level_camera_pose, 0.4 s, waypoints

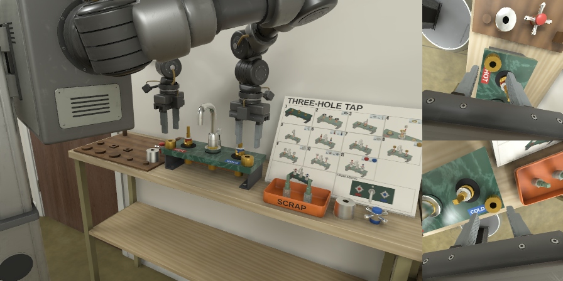R 115 289 867, 0 100 0, 80 0 -59, 51. L -138 289 1011, 0 100 0, 50 0 86, 51. Base. Camera 434, 0 31 95, 100 -1 0
R529572467500600500580500441051 L466572503500600500550500586051 B500500500

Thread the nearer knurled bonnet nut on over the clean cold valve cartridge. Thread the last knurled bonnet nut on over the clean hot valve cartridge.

R529586467500600500581500441051 L465586503500600500550500587051
